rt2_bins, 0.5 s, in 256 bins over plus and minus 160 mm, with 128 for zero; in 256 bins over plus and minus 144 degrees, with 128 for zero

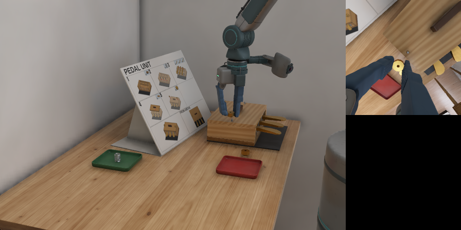R 271 480 119, 1 0 -100, 54 -84 0, 24. Base. Camera -1160 123 561, 89 35 -30, 38 -93 2

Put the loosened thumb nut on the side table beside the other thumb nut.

0 94 126 64 128 129 118 197 128 128 128
